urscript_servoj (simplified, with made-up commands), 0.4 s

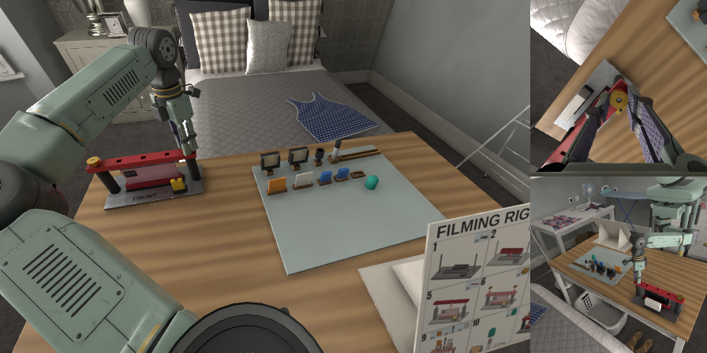R joints -55 104 79 84 77 102 15, 771 105 148, 0 0 -100, -74 -68 0, 27. Torso joints 599. Base. Head -12 46. Camera 236 -16 530, 68 -14 -72, -20 -98 0
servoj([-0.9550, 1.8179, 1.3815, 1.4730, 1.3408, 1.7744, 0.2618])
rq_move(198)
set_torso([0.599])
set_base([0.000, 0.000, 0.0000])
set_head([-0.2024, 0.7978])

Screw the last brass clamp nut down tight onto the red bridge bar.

servoj([-0.9559, 1.8101, 1.3739, 1.4752, 1.3457, 1.7798, 1.1150])
rq_move(254)
set_base([0.000, 0.000, 0.0001])
